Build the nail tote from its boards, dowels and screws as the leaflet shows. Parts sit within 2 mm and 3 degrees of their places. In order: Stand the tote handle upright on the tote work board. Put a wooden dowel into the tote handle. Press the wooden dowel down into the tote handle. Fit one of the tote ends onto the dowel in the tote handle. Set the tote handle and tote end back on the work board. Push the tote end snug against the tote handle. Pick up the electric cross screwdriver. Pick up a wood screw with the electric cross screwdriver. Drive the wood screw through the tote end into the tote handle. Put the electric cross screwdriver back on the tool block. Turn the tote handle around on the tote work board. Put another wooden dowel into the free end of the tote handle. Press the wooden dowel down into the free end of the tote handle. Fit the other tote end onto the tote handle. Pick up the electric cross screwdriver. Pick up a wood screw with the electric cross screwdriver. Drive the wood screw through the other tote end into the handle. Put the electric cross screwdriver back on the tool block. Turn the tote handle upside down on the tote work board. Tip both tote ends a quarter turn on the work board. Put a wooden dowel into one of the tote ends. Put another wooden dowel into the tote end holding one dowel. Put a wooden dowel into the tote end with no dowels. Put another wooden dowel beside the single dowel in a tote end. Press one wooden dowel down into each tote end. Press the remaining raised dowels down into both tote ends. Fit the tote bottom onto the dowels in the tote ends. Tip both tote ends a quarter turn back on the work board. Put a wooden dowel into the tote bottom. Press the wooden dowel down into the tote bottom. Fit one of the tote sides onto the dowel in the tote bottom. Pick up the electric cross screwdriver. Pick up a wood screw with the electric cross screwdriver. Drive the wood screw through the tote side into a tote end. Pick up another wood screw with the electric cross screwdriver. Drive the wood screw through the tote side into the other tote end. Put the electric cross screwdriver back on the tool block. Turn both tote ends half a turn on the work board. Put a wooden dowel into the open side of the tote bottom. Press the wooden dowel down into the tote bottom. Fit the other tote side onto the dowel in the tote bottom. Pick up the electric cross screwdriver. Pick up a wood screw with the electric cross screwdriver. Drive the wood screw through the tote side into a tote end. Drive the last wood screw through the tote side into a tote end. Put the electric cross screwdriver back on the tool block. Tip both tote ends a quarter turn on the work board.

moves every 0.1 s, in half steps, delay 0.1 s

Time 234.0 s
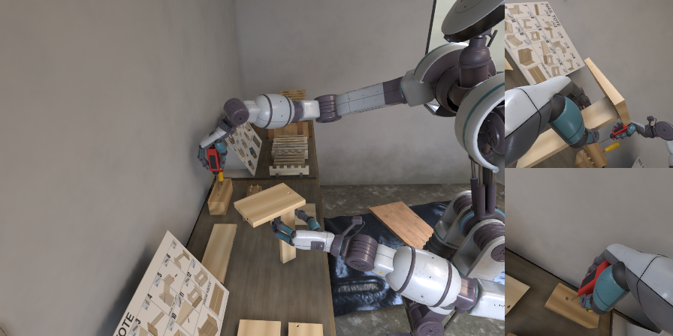C529 R447660554500600500401500512035t522529653i529585654m506586654e575628602 L515666463453492588588503547048t522476653i530408654m507408654e668697391

hold
hold
hold
hold
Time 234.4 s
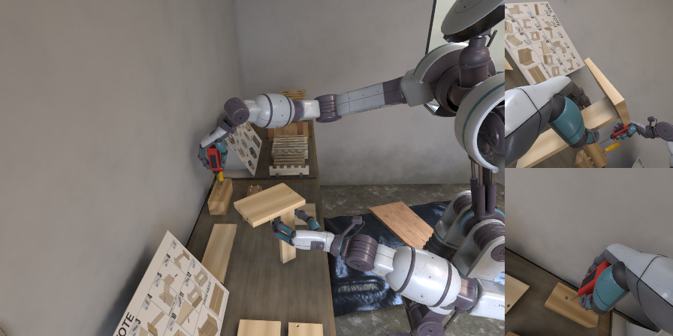C529 R447659554500600500401500512035t522529653i529585654m506586654e575628602 L515666463453492588588503547048t522476653i530408654m507408654e668697391

hold
hold
hold
hold
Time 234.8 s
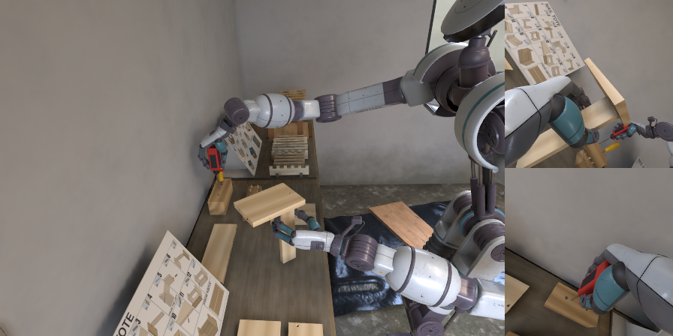C529 R447659555500600500401500512035t522529653i529585654m506586654e575628602 L515666463453492588588503547048t522476653i530408654m507408654e668697391

hold
hold
hold
Rt502538487
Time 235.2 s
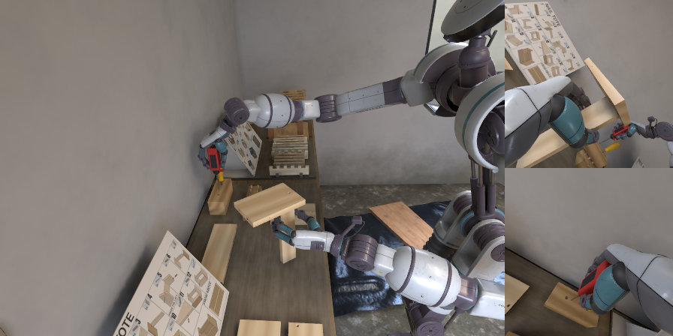C529 R447659555500600500401500512035t522529653i529585654m506586654e575628602 L515666463453492588588503547048t522477653i530408654m507408654e668697391

hold
hold
hold
R501490498
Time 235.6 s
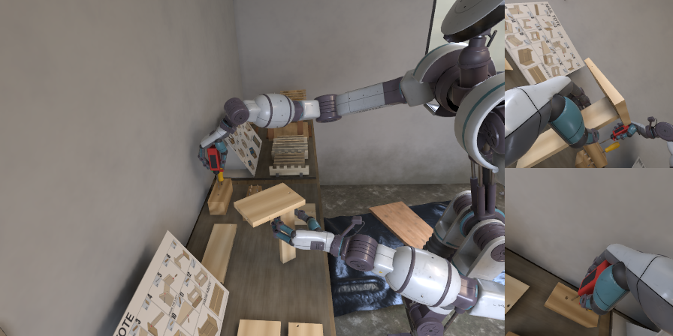C529 R447660555500600500401500512035t522529653i529585654m506586654e575628602 L515666463453492588588503547048t522476653i530408654m507408654e668697391

R505482494500498500500
R521472481500492500500
R538472466500488500500
R554482451501484498500
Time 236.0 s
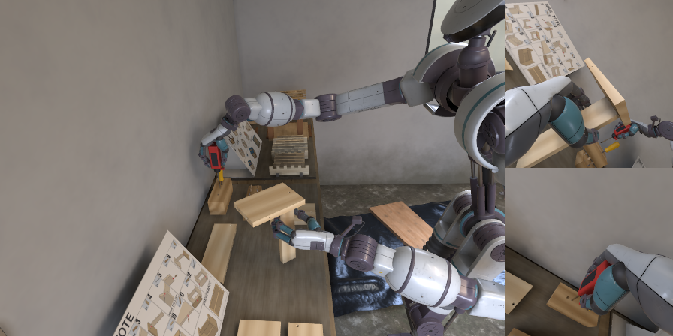C529 R450656552500600500400500509035t522529653i529585654m506586654e575627603 L515666463453492588588503547048t522477653i530408654m507408654e668697391

R566496440501480498500
R574508431500478497500e525514520
R575514432498478499500e525516520
R573516435498478499500e523516516
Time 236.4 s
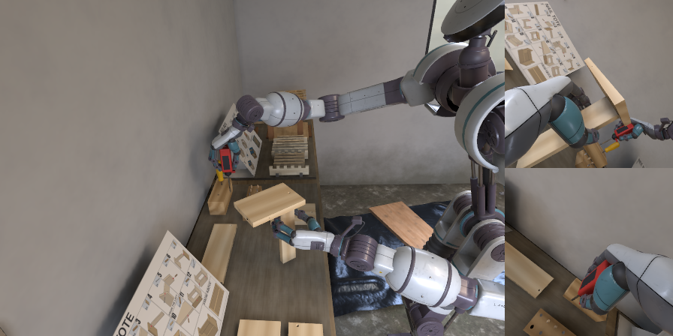C529 R463656540500600500400500496035t522529653i529585654m506586654e579629606 L515666462453492588588503547048t522476653i530408654m507408654e668697391

R568520441500480497500e520520511
R550526453498484496500e516518505
R532530469498490496500
R514528486
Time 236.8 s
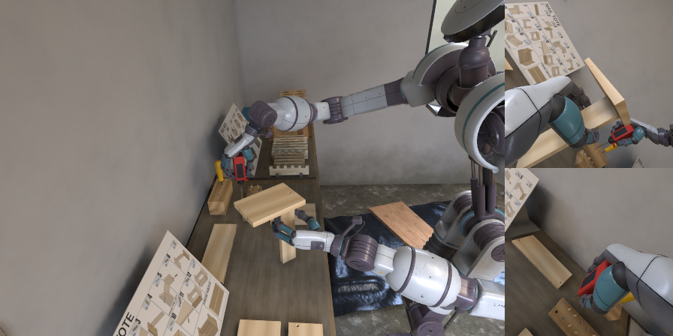C529 R475660529500600500401500483035t521529653i529585654m506586654e584633609 L515666462453492588588503547048t522476653i530408654m507408654e668697391

R504522495500498500500
R500510500
hold
hold
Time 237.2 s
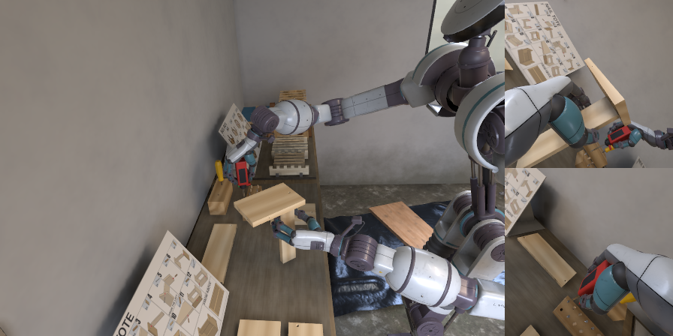C529 R476664528500600500402500482035t521529653i529585654m506586654e585635609 L515666463453492588588503547048t522476653i530408654m507408654e668697391

R500500500
hold
hold
hold
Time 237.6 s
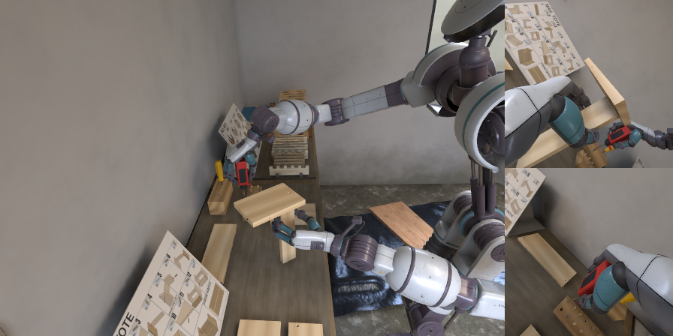C529 R476664528500600500402500482035t521529653i529585654m506586654e585635609 L515666463453492588588503547048t522476653i530408654m507408654e668697391

hold
hold
hold
hold
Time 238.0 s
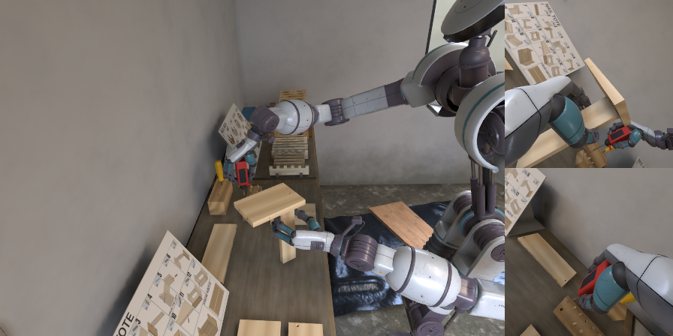C529 R476664528500600500402500482035t521529653i529585654m506586654e585635609 L515666463453492588588503547048t522476653i530408654m507408654e668697391

hold
hold
hold
hold
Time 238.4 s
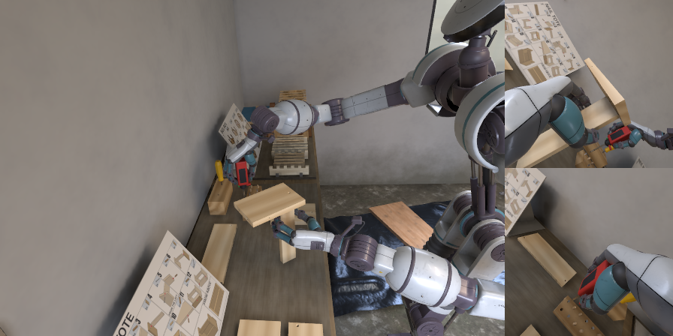C529 R476664528500600500402500482035t521529653i529585654m506586654e585635609 L515666463453492588588503547048t522476653i530408654m507408654e668697391

R498504499
R498510499
R497516497
R498516499
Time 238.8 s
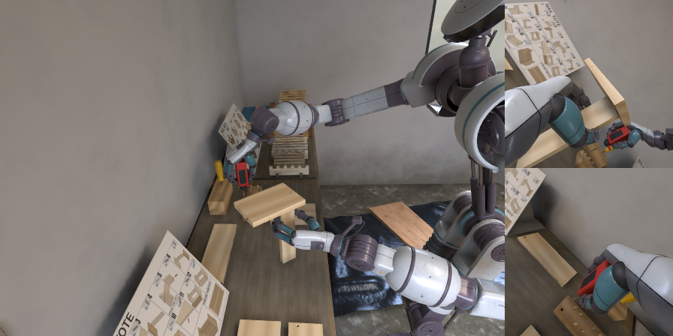C529 R476665528500600500402500482035t521529653i529585654m506586654e585636609 L515666463453492588588503547048t522476653i530408654m507408654e668697391

R498512499
R500508500
hold
hold
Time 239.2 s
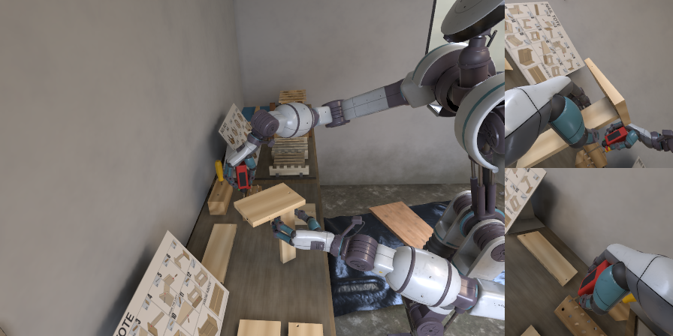C529 R476668528501600500402501482035t521529653i529585654m506586654e586637608 L515666463453492588588503547048t522476653i530408654m507408654e668697391

hold
R498498499
hold
hold
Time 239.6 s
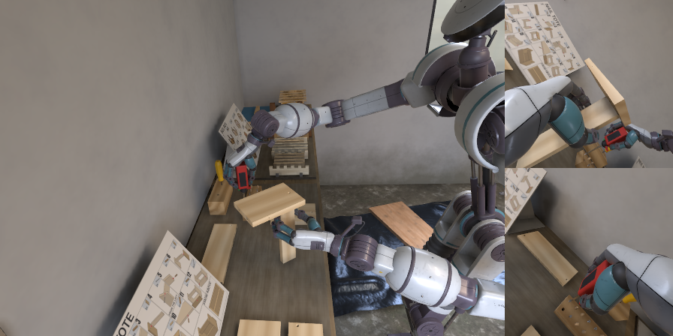C529 R476668528500600500402500482035t521529653i529585654m506586654e586637608 L515666463453492588588503547048t522477653i530408654m507408654e668697391

hold
R500500500
R500502500
R500504500
